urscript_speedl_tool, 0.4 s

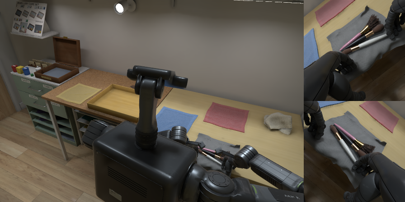R 343 830 662, -18 98 -8, 25 13 96, 56, tips 15 11 124, 21 82 126, 4 82 126, -13 82 122, -27 85 110. L 195 830 732, 5 98 -20, -57 -14 -81, 59, tips 15 -10 124, 21 -83 125, 4 -83 125, -12 -82 121, -28 -85 110. Base. Camera 1602, 0 54 84, 100 1 0

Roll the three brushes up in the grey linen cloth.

speedl(in_tool([-0.005, 0.024, -0.012, 0.00, 0.00, 0.00]), a=5) # right
rq_move(143) # right
set_thumb([0.000, 0.013, -0.001]) # right
set_index([0.000, -0.005, -0.001]) # right
set_middle([0.000, 0.000, 0.000]) # right
set_ring([0.000, -0.005, 0.000]) # right
set_little([0.000, -0.010, -0.001]) # right
speedl(in_tool([0.001, -0.001, -0.011, 0.00, 0.00, 0.00]), a=5) # left
rq_move(153) # left
set_thumb([0.002, -0.021, -0.001]) # left
set_index([-0.001, 0.015, 0.000]) # left
set_middle([0.000, 0.011, -0.001]) # left
set_ring([0.000, 0.005, 0.000]) # left
set_little([0.000, 0.010, 0.000]) # left
set_base([0.000, 0.000, 0.000])
